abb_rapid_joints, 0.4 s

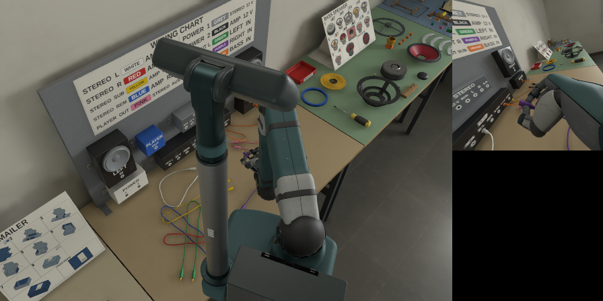R joints -30 58 134 -81 73, 467 275 197, 31 84 -46, 94 -34 1, 1, tips 18 35 106, 19 56 108, 6 45 63. Torso joints 803. Base. Camera -412 12 1326, 60 23 -77, 36 -93 0
MoveAbsJ [-29.7,58.3,133.8,-81.0,72.6], vmax, fine, tool0;
g_MoveTo 0.6;
Set_thumb [17.8,34.9,105.7];
Set_index [19.0,55.7,107.7];
Set_middle [6.4,45.4,63.0];
Set_torso [803.3];
Set_base [0.0,0.0,0.0];

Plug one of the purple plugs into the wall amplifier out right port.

MoveAbsJ [-30.5,26.1,137.9,-29.7,80.7], vmax, fine, tool0;
g_MoveTo 0.0;
Set_thumb [19.0,45.5,100.9];
Set_index [20.6,45.6,101.7];
Set_middle [6.4,45.5,63.1];
Set_base [-0.1,0.0,0.0];
